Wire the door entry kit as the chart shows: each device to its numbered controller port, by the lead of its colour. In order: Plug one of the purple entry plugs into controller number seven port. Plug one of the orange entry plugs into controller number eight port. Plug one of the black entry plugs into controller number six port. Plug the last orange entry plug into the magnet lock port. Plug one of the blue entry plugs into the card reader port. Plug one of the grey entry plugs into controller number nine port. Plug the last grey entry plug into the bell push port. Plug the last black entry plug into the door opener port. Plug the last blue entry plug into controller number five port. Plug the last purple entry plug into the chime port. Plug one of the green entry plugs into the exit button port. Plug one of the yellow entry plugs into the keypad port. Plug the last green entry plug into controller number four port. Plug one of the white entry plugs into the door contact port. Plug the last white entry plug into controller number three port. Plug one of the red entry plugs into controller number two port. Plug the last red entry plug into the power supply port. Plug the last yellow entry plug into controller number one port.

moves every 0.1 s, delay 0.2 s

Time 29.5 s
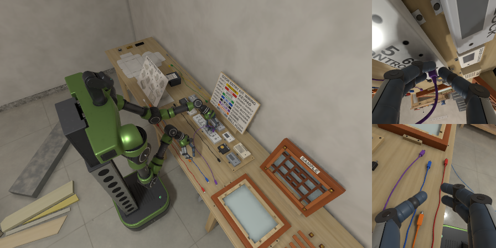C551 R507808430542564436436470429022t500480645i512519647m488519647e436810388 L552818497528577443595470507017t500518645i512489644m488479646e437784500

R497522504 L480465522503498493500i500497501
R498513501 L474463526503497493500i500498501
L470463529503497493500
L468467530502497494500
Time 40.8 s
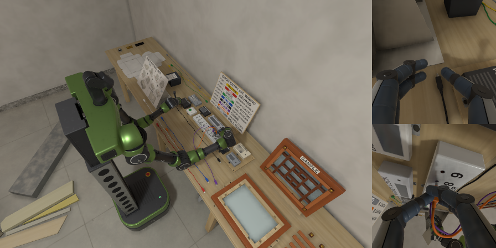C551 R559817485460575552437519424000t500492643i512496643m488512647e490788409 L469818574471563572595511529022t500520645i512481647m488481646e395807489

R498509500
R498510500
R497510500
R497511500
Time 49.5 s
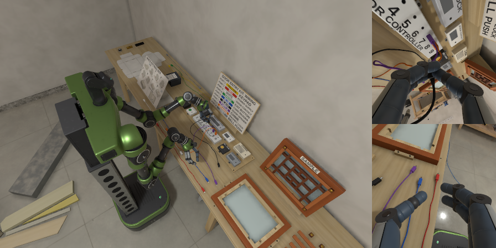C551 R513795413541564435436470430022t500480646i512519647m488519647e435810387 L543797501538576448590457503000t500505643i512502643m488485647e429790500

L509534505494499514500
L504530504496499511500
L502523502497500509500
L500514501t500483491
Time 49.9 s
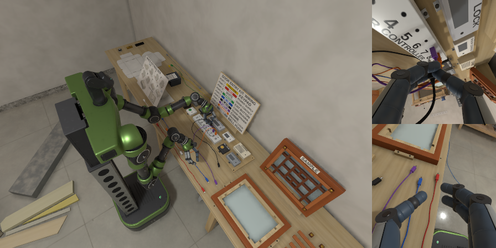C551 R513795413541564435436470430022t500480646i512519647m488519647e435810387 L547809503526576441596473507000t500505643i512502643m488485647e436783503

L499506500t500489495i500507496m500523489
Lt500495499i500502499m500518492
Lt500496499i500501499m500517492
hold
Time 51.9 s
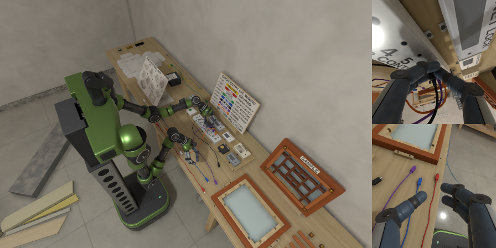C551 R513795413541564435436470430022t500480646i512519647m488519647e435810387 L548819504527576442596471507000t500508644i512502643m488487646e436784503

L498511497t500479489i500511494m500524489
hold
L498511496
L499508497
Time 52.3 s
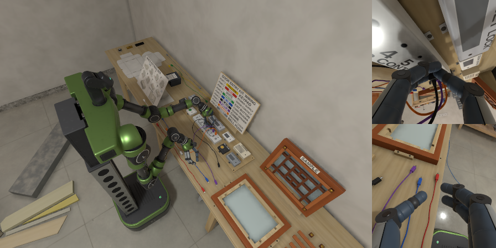C551 R513795413541564435436470430022t500480646i512519647m488519647e435810387 L548820504527576441596471507000t500507644i512503642m488486646e436784503

hold
hold
L499506497
L499502498
L499499499
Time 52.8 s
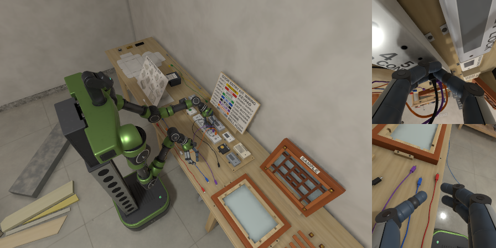C551 R513795413541564435436470430022t500480646i512519647m488519647e435810387 L548820504527576441595471507000t500507644i512503642m488486646e436783503

L499497499
L499496499
hold
Lt500483491i500508495m500523489
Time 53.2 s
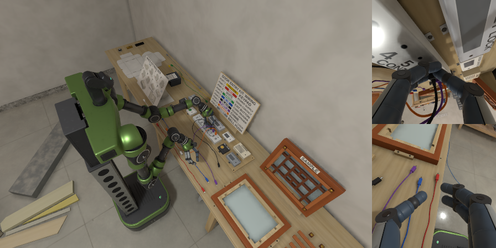C551 R513795413541564435436470430022t500480646i512519647m488519647e435810387 L548820504527577442596472507000t500507644i512503642m488486646e436784503

Lt500486493i500505497m500520491
Lt500483492i500507496m500522490
Lt500481490i500509495m500524489
R497500500500499500500 Lt500485493i500507496m500518492
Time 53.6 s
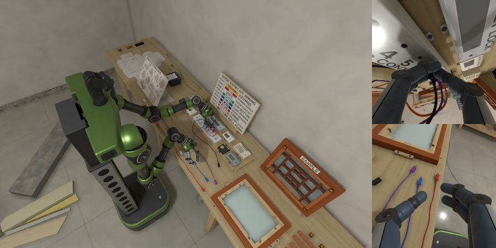C551 R513795413541564435436470430022t500480646i512519647m488519647e435810387 L548819504527577442596472507000t500507644i512502643m488486646e436784503

R493501505500496500500 L499498500t500496498i500502499m500506498
R487502511499492501500 Lt500501500i500499500m500499500
R482505516497488502500 Lt500503500i500498500m500498500
R478508520496484503500 Lt500503500i500497500m500497500
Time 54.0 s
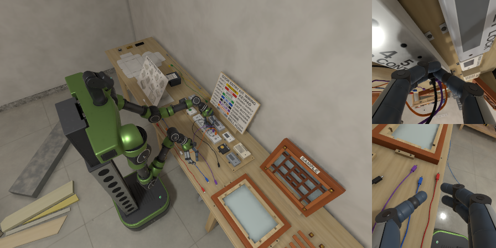C551 R512796414543564437439469427022t500480646i512519647m488519647e434810385 L548819504527577442596472507000t500508644i512501643m488484647e436784503

R476512523495481503500 L499501500t500505500i500494500m500497499
R475514525494479504500 L498499501t500509501i500484503m500493500
R474515525494478504500 L496491505t500508501i500484503m500496500
R474515524494478504500 L492480511t500506501i500487503m500499500
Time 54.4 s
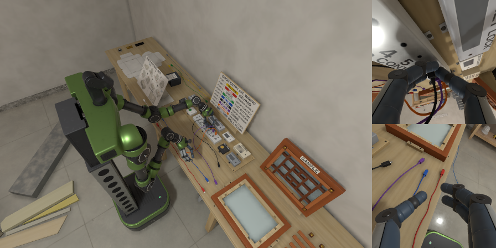C551 R504799422553562443456463418022t500480646i512519647m488519647e431809380 L548819504527577442596472507009t500513645i512495644m488480646e436783503

R474514523494477503500 L486470518m500503500
R475513522495477503500 L480463523t500502500
R475513521495477503500 L473459530i500498500
R476513521495477503500 L468457534
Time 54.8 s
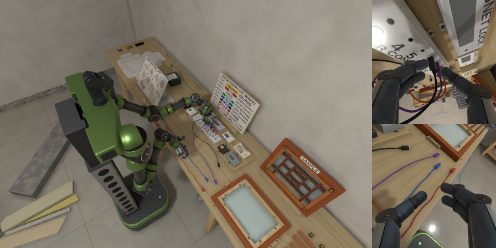C551 R496804430565561454480455413022t500480646i512519647m488519647e430809373 L544811509527577442596472507021t500519646i512482646m488480647e434784505

R476513520495476503500 L462457537i500499500
R476513519496476503500 L459459539
R477512518496476503500 L456462540
R477512518497477503500 L455464540
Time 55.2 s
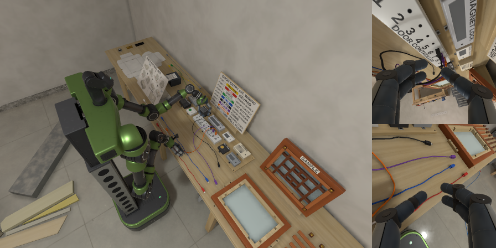C551 R489809438573561469505450414022t500480646i512519647m488519647e430807366 L533797521527577442596471507022t500520645i512481646m488481647e430786511

R477511518497477503500 L454466541
R477511517497476503500 L454468541
R478510517498476503500 L453469542
R478510517499476503500 L453469542
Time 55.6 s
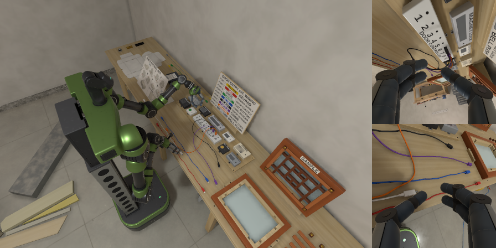C551 R481813444577562487530447421022t500480646i512519647m488519647e430806361 L518785535527577442596471507022t500520645i512481646m488481647e425785518

R478509517499476503500 L453469542
R478508517500476503500 L453470542
R479507517500476503500 L452470542
R479506517500476503500 L452471542
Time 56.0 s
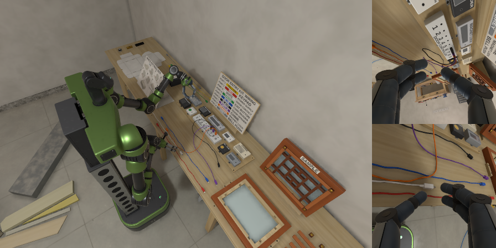C551 R474816451576564508552447433022t500480646i512519647m488519647e431805356 L502775549527577442596471507022t500520645i512481646m488481647e420783527

R479505518501476504500 L452470542
R479504518501476504500 L453471542
R479503518502476504500 L453471542
R479502519502476504500 L454471541
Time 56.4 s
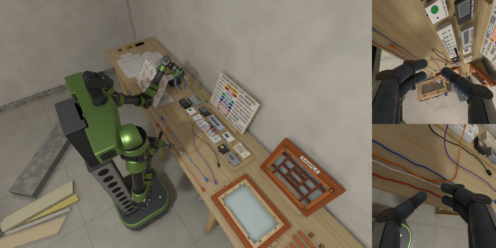C551 R467818458568567529570449450022t500480646i512519647m488519647e430804354 L487766564527577442596471507022t500520645i512481646m488481647e415778537

R479500519503476504500 L456472538
R479498520504476504500 L459474535
R479495520505477504500 L464477530
R479493521505477503500 L469480526
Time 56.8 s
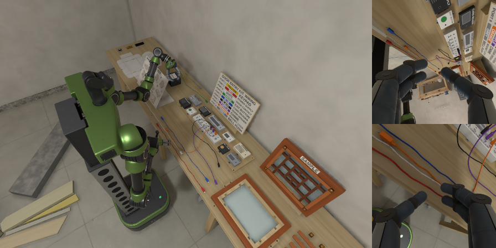C551 R460818465555569548584454470022t500480646i512519647m488519647e428804354 L472757577527577442596472507022t500520645i512481646m488481647e409771547

R480490521506477503500 L475483521
R480487522506477502500 L481486516
R480483522507477502500 L488490509
R479481522508477501500 L494495504
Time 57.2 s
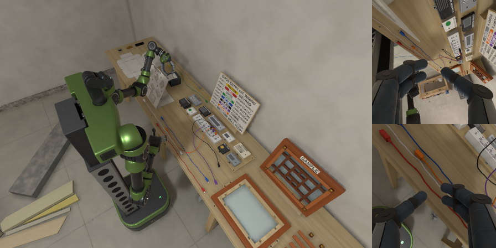C551 R453815473538567564590458491022t500480646i512519647m488519647e427805359 L463751586527577442596472507022t500520645i512481646m488481647e405765553

R479478522509477500500
R479475522509477500500
R478474522509477499500
R477473522510478499500
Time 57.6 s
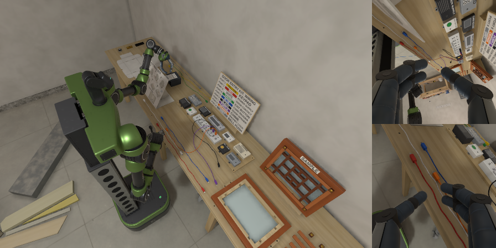C551 R445808481518560578590458511022t500480646i512519647m488519647e429807366 L461750587527577442596472507022t500520645i512481646m488481647e404764554

R476476522509478499500
R475479523508477499500
R474485525507477500500
R473490527506477500500
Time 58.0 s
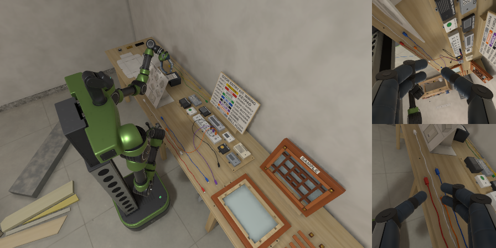C551 R437800489498552586584455530022t500480646i512519647m488519647e432809376 L461750587527577442596472507022t500520645i512481646m488481647e404764554

R473495528505478501500
R473498527503479501500
R475499525502482501500
R477500523502484501500
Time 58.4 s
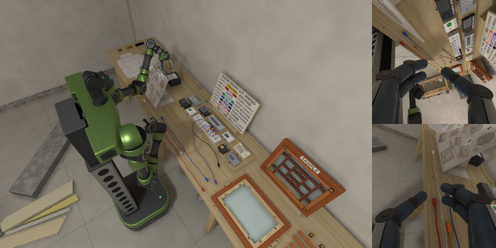C551 R427798499475547585574453548022t500480646i512519647m488519647e435810389 L461750587527577442596472507022t500520645i512481646m488481647e405764554

R479500520501487501500
R483500517501490501500
R489499511
hold
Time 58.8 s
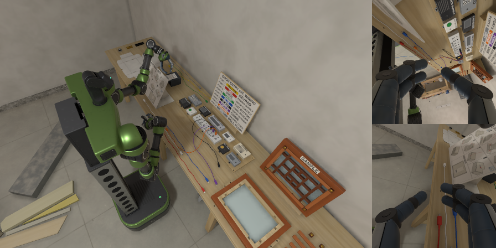C551 R420798506461545580566453558022t500480646i512519647m488519647e437809399 L461750587527577442596472507022t500520645i512481646m488481647e405764554

R498499500
hold
hold
hold
hold
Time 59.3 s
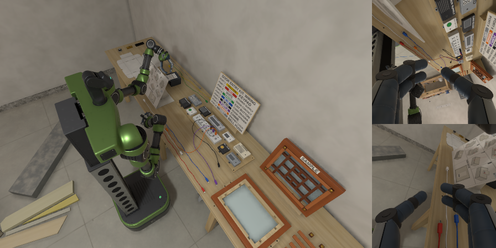C551 R419798508459545580565453560022t500480646i512519647m488519647e438808401 L461750587527577442596472507022t500520645i512481646m488481647e405764554

hold
R501500498 L500498497
hold
hold
L500499497
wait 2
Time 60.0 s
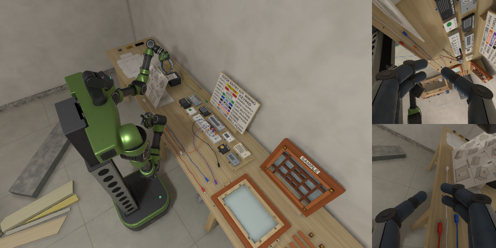C551 R419798508459545580565453560022t500480646i512519647m488519647e438808401 L461750587527577442596472507022t500520645i512481646m488481647e405764554

hold
B504497500
B513490500
B525480500
B535472500
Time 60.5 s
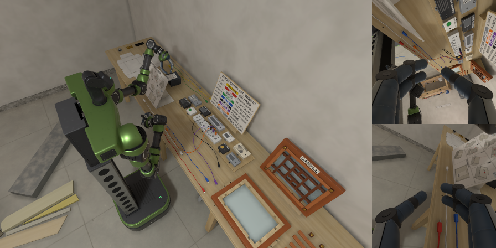C551 R421798508460545580565453560022t500480646i512519647m488519647e441808400 L463750586527577442596471507022t500520645i512481646m488481647e408764554

B542468500
B543467499
R498500500500499500500 B540469499
B533475500
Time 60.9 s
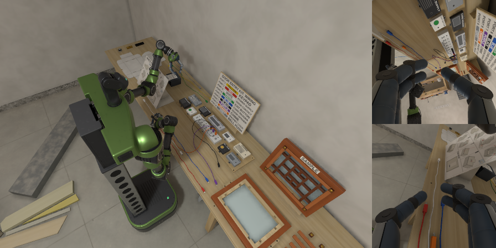C551 R445798505459544580565453559022t500480646i512519647m488519647e462808398 L488750584526577442596472506022t500520645i512481646m488481647e430764551

B522483501
R496499499 B509493500
hold
hold
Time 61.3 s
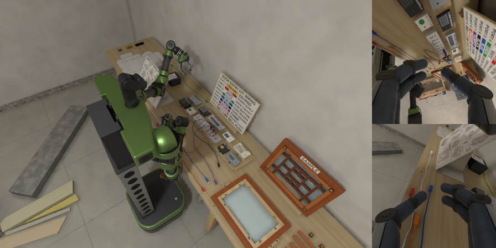C551 R457798504458544579565453560022t500480646i512519647m488519647e475808397 L500750583526577442596472507022t500520645i512481646m488481647e442764550

hold
hold
hold
hold
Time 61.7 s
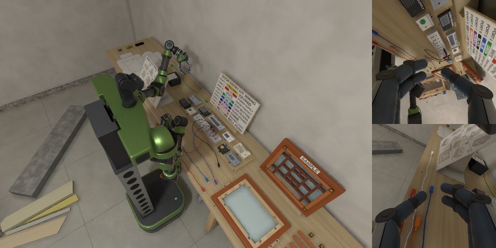C551 R455798504459545579565453560022t500480646i512519647m488519647e475808397 L498750583527577442596472507022t500520645i512481646m488481647e442764550

hold
hold
hold
hold
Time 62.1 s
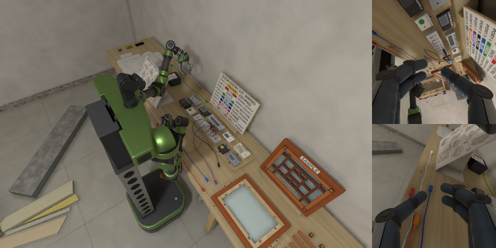C551 R456798504459545579565453560022t500480646i512519647m488519647e475808397 L499750583527577442596472506022t500520645i512481646m488481647e442764550

hold
R501508499497500501500 L500500500
R502517499494500501500 L498501502
R503525500490500502500
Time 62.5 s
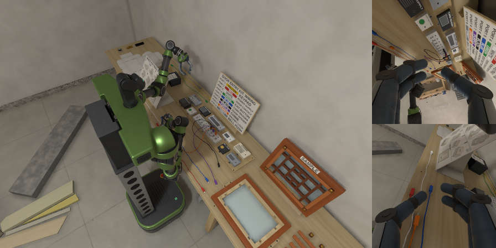C551 R456799504459545579565454560022t500480646i512519647m488519647e475808397 L499750583527577442596472506022t500520645i512481646m488481647e442764550

R504529500488500502500
R503531500488500503500
R502532500490500502500
R501530499493500501500
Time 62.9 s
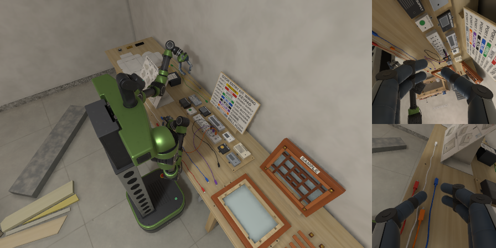C551 R457808505457553573566463566022t500480646i512519647m488519647e475808399 L498750584527577442596472507022t500520645i512481646m488481647e442764551

R500525499
R500517499
hold
hold
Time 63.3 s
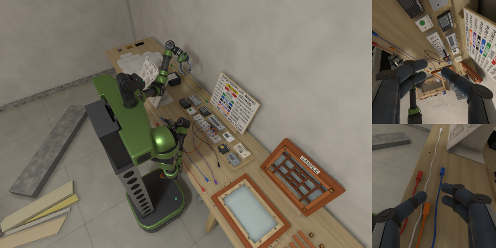C551 R458817505457557569566468568022t500480646i512519647m488519647e475808398 L498750584527577442596472506022t500520645i512481646m488481647e442764551

hold
hold
R500510495
R501521493
R502529491
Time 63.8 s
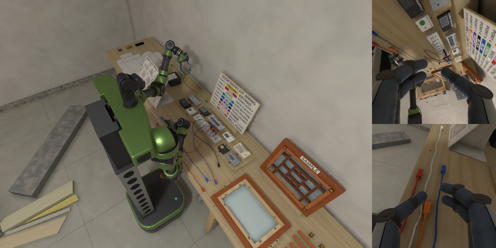C551 R458819505457557569566468568022t500480646i512519647m488519647e475808398 L498750584527577442596472507022t500520645i512481646m488481647e442764551

R502530492
R502526494
R501521496
R501512498
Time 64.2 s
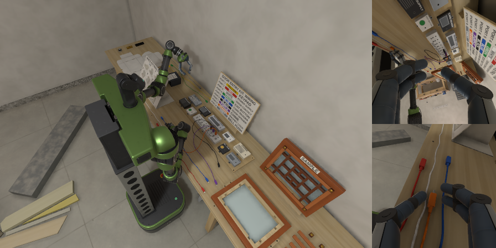C551 R458828502457557569566468568022t500480646i512519647m488519647e474809393 L499750584527577442596472507022t500520645i512481646m488481647e442764551

hold
R500503498500500500500
hold
hold
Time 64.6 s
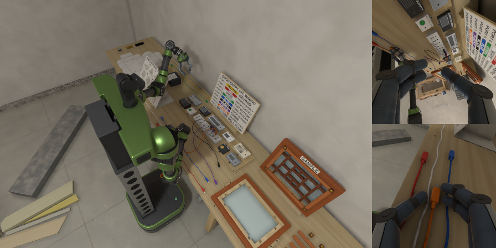C551 R458831502456557570566468568021t500481645i512519647m488519647e474809392 L498750584527577442596472507022t500520645i512481646m488481647e442764551

R501502499t500498501
Rt500504501i500494500m500495500
hold
Rt500505500i500494499m500495500
Rt500505500i500494500m500495500
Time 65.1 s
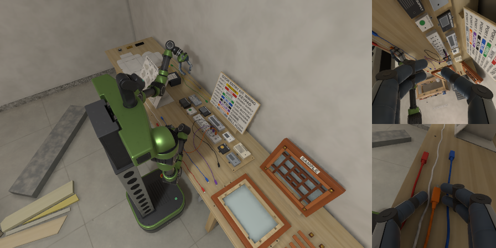C551 R458831502456557570566468568016t500483646i512516647m488517647e474809392 L498750584527577442596472507022t500520645i512481646m488481647e442764551

Rt500505500i500494500m500495500
Rt500505500i500495500m500497500
Rt500499500i500494500m500500499
Ri500494499
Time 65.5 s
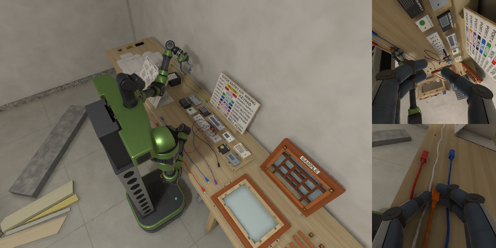C551 R459831502456557570566468568006t500488646i512510647m488514647e474809392 L499750584527577442596472507022t500520645i512481646m488481647e442764551

Ri500494499
Rt500501500i500499500
Rt500511496i500494497m500491497
Rt500520490i500487493m500484494
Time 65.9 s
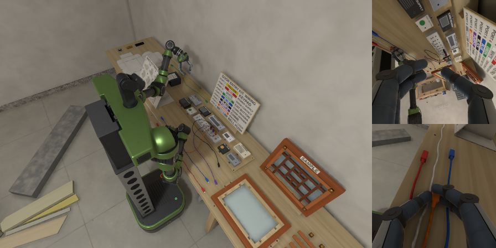C551 R459831502456557570566468568003t500488645i512503646m488515647e474809392 L498750584527577442596472507022t500520645i512481646m488481647e442764551

Rt500522488i500485491m500481492
Rt500522487i500485491m500478491
Rt500522487i500486492m500477490 L500503494
R500500499t500521487 L501509487501500500500
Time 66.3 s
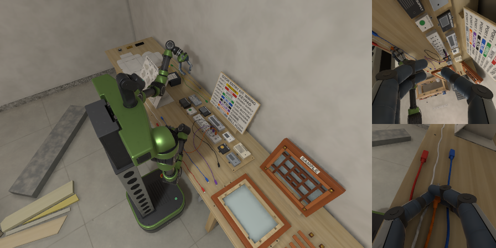C551 R459832502456557570566468568000t500494643i512499644m488515647e474809392 L498750584527577442596472507022t500520645i512481646m488481647e442764551

R501495498501500500500 L502518476502501499500
R503485496504501499500 L504527467
R506474495508501497500t500518490i500488494m500479491 L504534458502501499500
R510467493511501493500t500512494i500493496m500483493 L505539452502501499500
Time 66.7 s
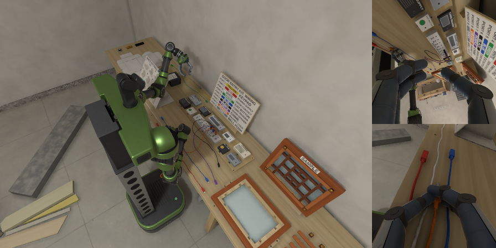C551 R459831502457557570566468568000t500495643i512498643m488515647e474809392 L499754579527577443596471506022t500520645i512481646m488481647e442771546

R514463493514501489500t500507498i500497499m500488496 L505542447502501499500
R517462494515501486500t500507497 L505543445
R520463494516501483500t500508496 L505543444
R522466495515501482500t500509496 L505543443
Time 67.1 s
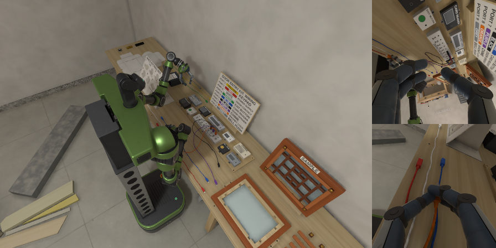C551 R463820500462551577564454562000t500493644i512499644m488515647e473809388 L501768564527578444595470504022t500520645i512481646m488481647e440786532

R523468495515501480500 L505541445499500500500
R525470495513501479500 L504539448498500501500
R526472495512501478500 L503534453498499501500
R527474495511501478500 L503530458498499501500
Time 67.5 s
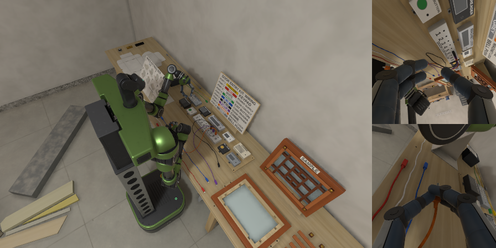C551 R470809499473544586552431551000t500493644i512499645m488515647e473810385 L503782546527578444595470504022t500520645i512481646m488481647e436798515

R528477495510502478500 L502525464498499501500
R529478494508502477500 L502520470
R531480493506502476500 L501514478
R532482493505502476500 L501508488499500500500
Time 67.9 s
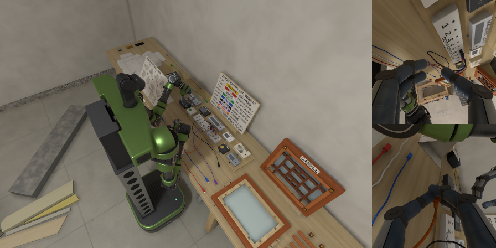C551 R480800498484538591532415541000t500493644i512499645m488515647e472810384 L504792532527577443596471506022t500520645i512481646m488481647e432803503

R533485493503503476500 L500503495
R533486492502503476500 L500500498
R534488492500503475500
R534489491499503475500
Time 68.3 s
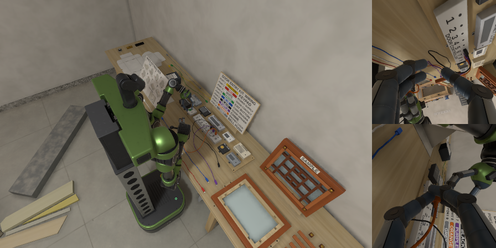C551 R491794496497536593508407536000t500493644i512499645m488515647e472810384 L504795528527577442596472506022t500520645i512481646m488481647e430804501

R535491491497503476500t500510495i500495497m500487495
R535492492495503476500t500513493i500493496m500485494
R536494492493504477500t500509496i500496498m500488496
R536495493492504477500t500511495i500494497m500486495
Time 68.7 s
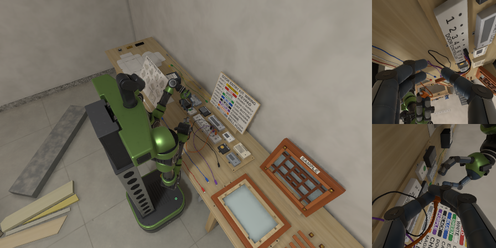C551 R503791493509536593483409538000t500493644i512499644m488515647e473810386 L504795528527577442596472506022t500520645i512481646m488481647e430804501

R537496494490504478500t500514493i500492496m500484494
R537496495489504478500t500516491i500490494m500482492
R538497496487505479500t500518489i500488493m500480491
R538497497486505480500t500520488i500487492m500478490
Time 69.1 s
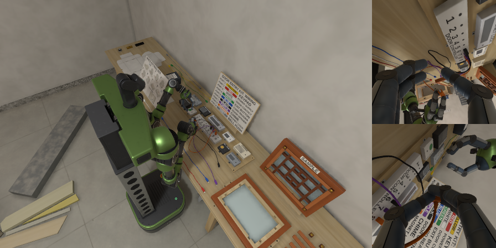C551 R516790491523541588462421547000t500494643i512499644m488515647e474809390 L504795528527577442596472506022t500520645i512481646m488481647e430804501

R539498499485505481500t500521488i500486492m500476490
R539498501483505482500t500520488
R539499503482505484500
R539499506481506485500m500476489
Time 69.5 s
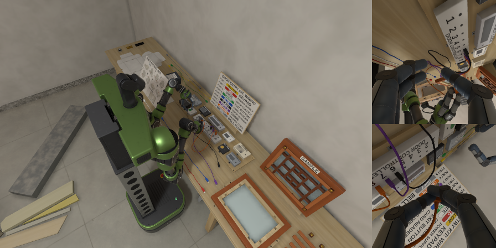C551 R530789490538548579448440561000t500495643i512498643m488515647e477808397 L504795528527577442596472506022t500520645i512481646m488481647e430804501

R540500508480506487500
R540501510479506488500
R539503512479506490500
R537506514478505492500t500518490i500489494m500478490
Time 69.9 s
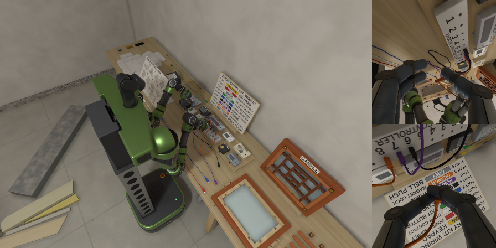C551 R543790493551557565444464575000t500495643i512498643m488515647e482805409 L504795528527577442596472506022t500520645i512481646m488481647e430804501

R534511514477505494500t500516492i500491495m500480492
R530515514477504496500t500510495i500495497m500485494
R526521513477503499500t500507497i500497499m500488495
R522526511478502501500t500510495i500495497m500486494
